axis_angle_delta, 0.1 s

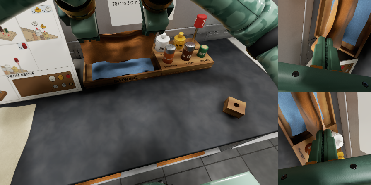R 587 -113 180, 56 1 -83, 83 0 56, 2. L 582 43 185, 57 0 -82, -82 0 -57, 2. Base. Head -12 54. Camera 211 -15 384, 57 -12 -81, -20 -98 0

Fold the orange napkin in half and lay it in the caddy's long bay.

right position: 3.8 0.2 -0.6; rotation: 0.09 -1.00 -0.01 4.6; gripper: 0.0
left position: 3.9 0.1 -0.5; rotation: -0.05 -1.00 0.00 4.5; gripper: 0.0
base: 0.0 0.0 0.0
